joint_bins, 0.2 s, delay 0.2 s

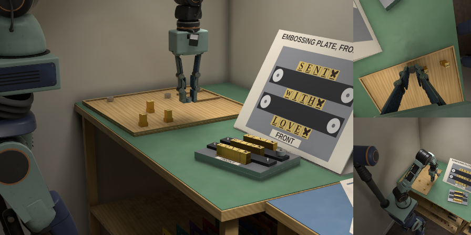R joints 25 39 20 113 -23 33 -76, 473 -64 92, -1 0 -100, -100 5 1, 20. Torso joints 413. Base. Camera -292 -1476 498, 44 85 -28, 89 -46 -2

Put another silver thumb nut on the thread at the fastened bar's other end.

162 138 144 115 112 141 50 1 128 128 128 128
